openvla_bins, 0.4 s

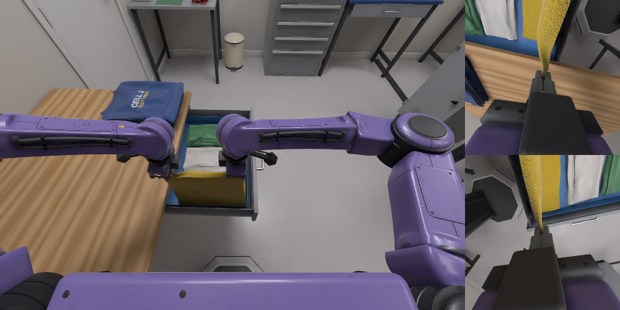R 10 58 586, 0 49 87, 3 -87 49, 4. L -209 60 602, -15 47 87, -3 87 -48, 6. Base. Head 0 56. Camera 1481, 0 -56 -83

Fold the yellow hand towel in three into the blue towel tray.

127 123 133 128 128 128 0 127 126 137 128 124 131 18 128 128 128 128 128
